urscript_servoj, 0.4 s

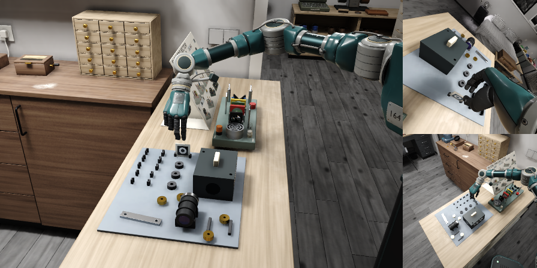R joints 85 74 -101 70 132 -62 -79, 523 -437 95, 1 0 -100, 50 87 0, 13, tips 16 33 124, 24 61 125, 6 61 125, -10 40 65, -21 39 59. Torso joints 767. Base. Camera 865 575 695, -33 -81 -49, -93 36 2
servoj([1.4870, 1.2904, -1.7612, 1.2183, 2.3022, -1.0877, -1.3797])
rq_move(221)
set_thumb([0.016, 0.033, 0.124])
set_index([0.024, 0.061, 0.125])
set_middle([0.006, 0.061, 0.125])
set_ring([-0.010, 0.040, 0.065])
set_little([-0.021, 0.039, 0.059])
set_torso([0.767])
set_base([0.000, 0.000, 0.0000])

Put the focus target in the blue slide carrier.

servoj([1.4662, 1.2868, -1.7573, 1.2118, 2.3138, -1.0704, -1.3993])
rq_move(208)
set_thumb([0.015, 0.030, 0.124])
set_index([0.024, 0.063, 0.125])
set_middle([0.006, 0.063, 0.125])
set_ring([-0.009, 0.040, 0.066])
set_base([0.000, 0.000, 0.0001])
